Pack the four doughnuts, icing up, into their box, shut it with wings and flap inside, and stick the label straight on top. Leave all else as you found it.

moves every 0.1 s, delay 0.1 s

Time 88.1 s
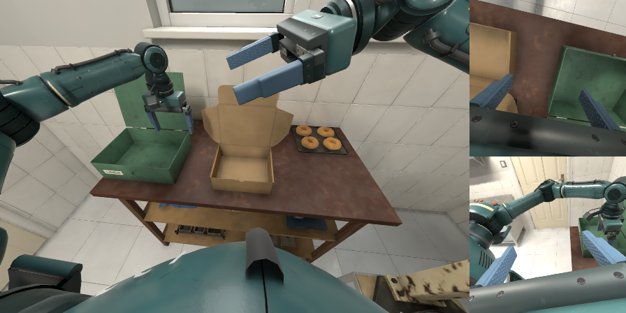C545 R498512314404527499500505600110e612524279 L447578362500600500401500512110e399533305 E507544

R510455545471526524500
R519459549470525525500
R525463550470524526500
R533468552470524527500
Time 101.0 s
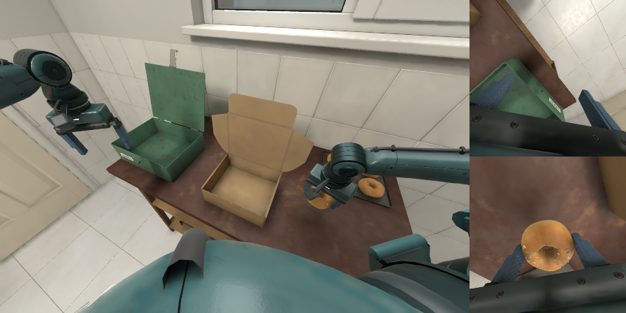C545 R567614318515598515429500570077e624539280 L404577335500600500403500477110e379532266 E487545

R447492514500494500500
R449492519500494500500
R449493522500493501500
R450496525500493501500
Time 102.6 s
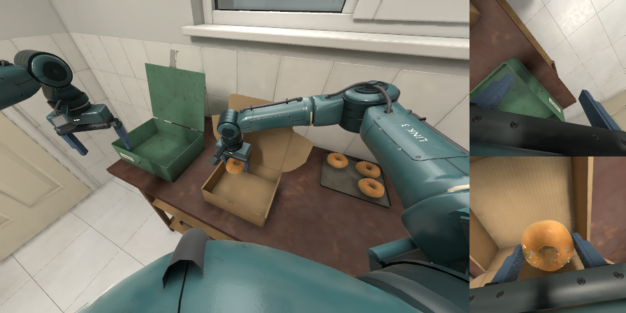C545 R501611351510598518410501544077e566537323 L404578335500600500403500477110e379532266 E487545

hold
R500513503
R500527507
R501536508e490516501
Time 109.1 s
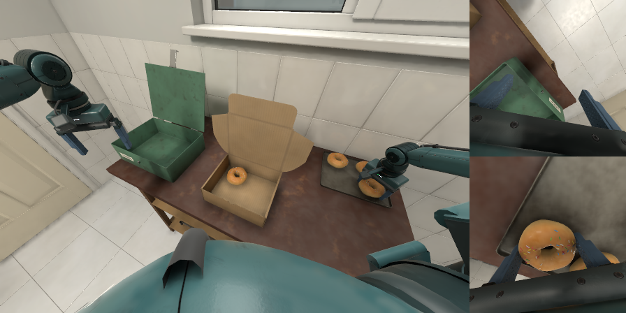C545 R638634339519598508460500591081e628540271 L404577335500600500403500477110e379532266 E487545

hold
hold
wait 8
R499486500
R497471499
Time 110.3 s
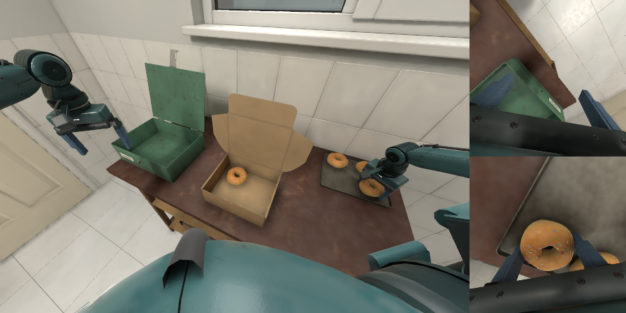C545 R638634339519598508460500591077e628540271 L404577335500600500403500477110e379532266 E487545

R489462496500498500500
R478462493500495500500
R465471489500493500500
R456483485500491500500
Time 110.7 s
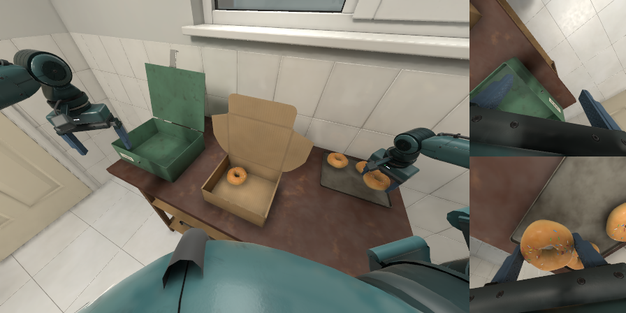C545 R629617336519598510454500589077e630539261 L404577335500600500403500477110e379532266 E487545

R451492483500490500500
R450497482500490500500e500503494
R449500482499490501500
R450500482499490501500
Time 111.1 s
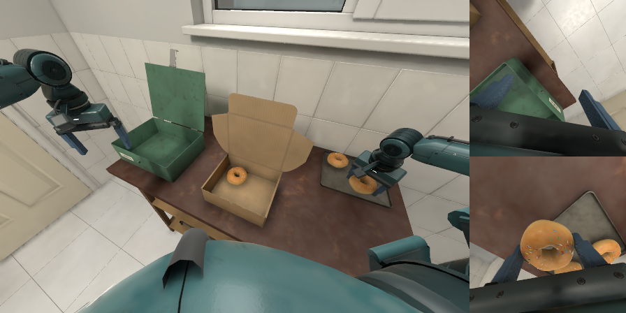C545 R610614330518598512443500582077e631539258 L404577335500600500403500477110e379532266 E487545

R449500482500490500500
R449500482500490500500
R448498483499490501500
R449496485499491501500
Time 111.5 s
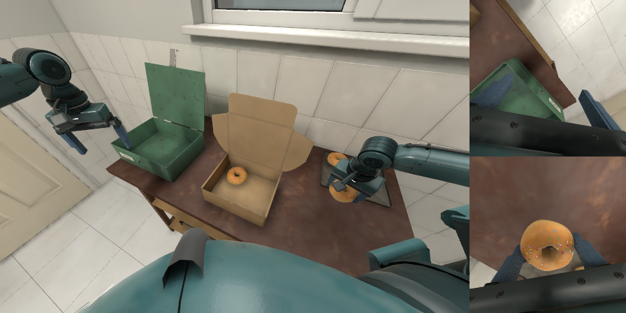C545 R588614322516598515431500573077e630539262 L404577335500600500403500477110e379532266 E487545

R449494490500492500500e490498537
R448492494500493500500e484494546 Le501498500
R447491500500494501500
R448491506500495501500
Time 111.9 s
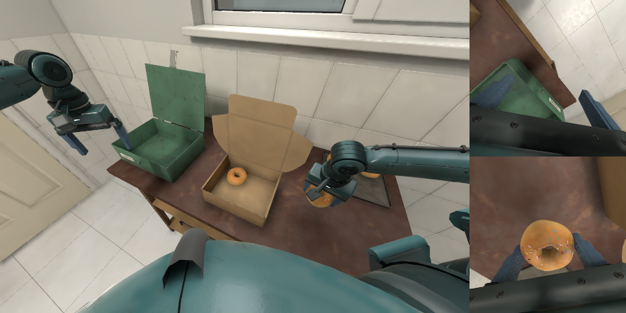C545 R566612319514598516423500564077e626539277 L404578335500600500403500477110e379532266 E487545

R449493512499495500500
R451496517499494500500
R452499523500492500500e459494544
R454501527500492501500
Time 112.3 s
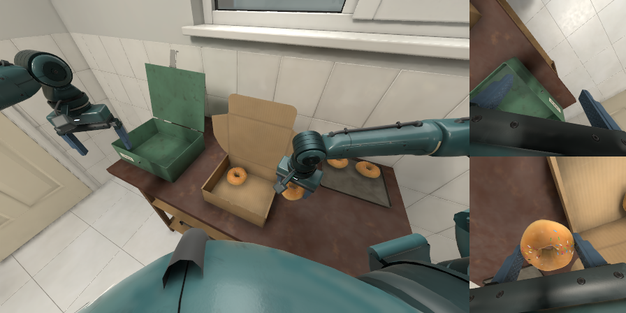C545 R542610326512598517417501556077e607536304 L404578335500600500403500477110e379532266 E487545

R456503530500491501500
R459505530500492501500
R466505527501493500500
R475504520501495500500
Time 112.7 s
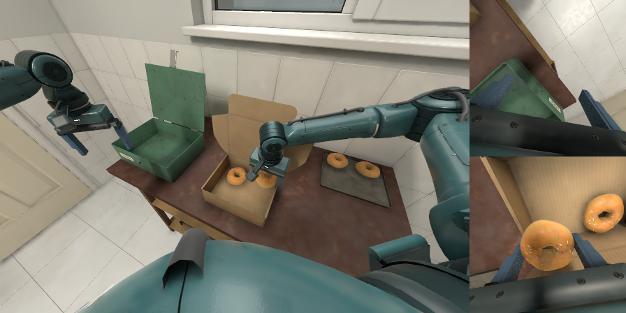C545 R525611338510598518411501547077e591537315 L404578335500600500403500477110e379533266 E487545

R487502511500497501500
hold
hold
hold
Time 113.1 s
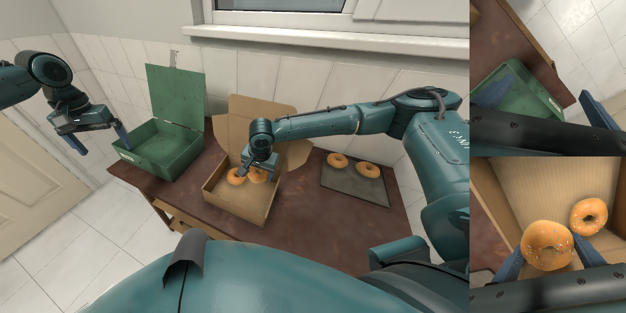C545 R521612341509598518410500544077e587538317 L404578335500600500403500477110e379533266 E487545

R503513503
R505526506e497509501
R505535508
R504536507
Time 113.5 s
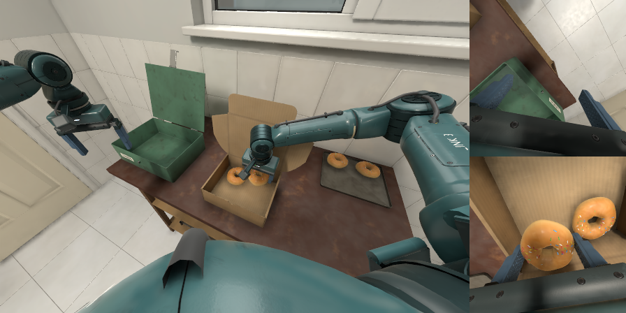C545 R523619343509598518410500544077e587540317 L404577335500600500403500477110e379532266 E487545

R503533504
R502527502
R501519501
R500513500500500500514
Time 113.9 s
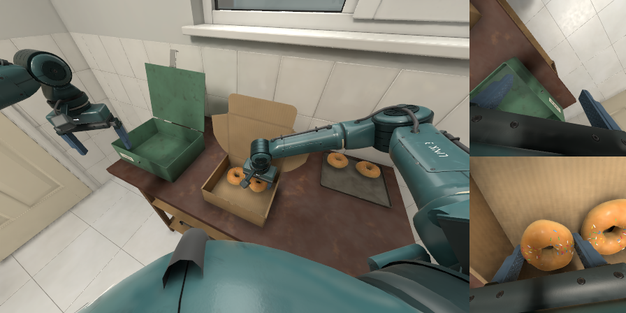C545 R524633345509598518410500544077e585547317 L404577335500600500403500477110e379532266 E487545

R500507500
hold
hold
hold
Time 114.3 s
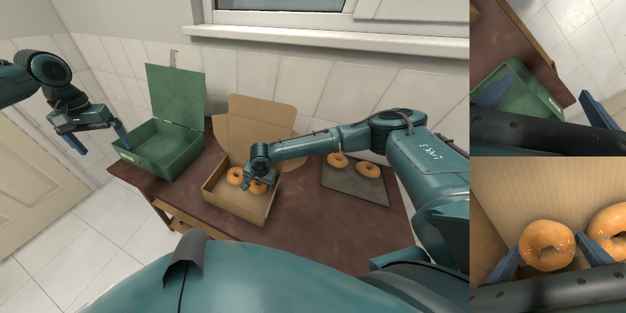C545 R524635345509598518410500544091e585548317 L404577335500600500403500477110e379532266 E487545

hold
R500484500e503490500
R500466500e505480500
R500453500e510475498
R501451496500500500503e510475497
